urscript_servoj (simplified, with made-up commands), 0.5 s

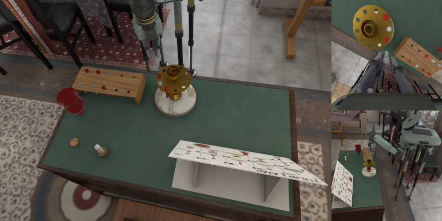R joints -85 112 61 95 63 114 115, 596 233 276, 0 0 -100, 68 -73 0, 17. Torso joints 609. Base. Camera 1116 559 920, -41 -25 -88, -37 92 -9
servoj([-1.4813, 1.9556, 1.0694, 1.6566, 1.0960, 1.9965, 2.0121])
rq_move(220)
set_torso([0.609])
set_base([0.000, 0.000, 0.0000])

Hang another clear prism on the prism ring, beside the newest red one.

servoj([-1.5389, 1.9537, 1.1122, 1.6354, 1.1238, 1.9682, 2.1396])
rq_move(226)
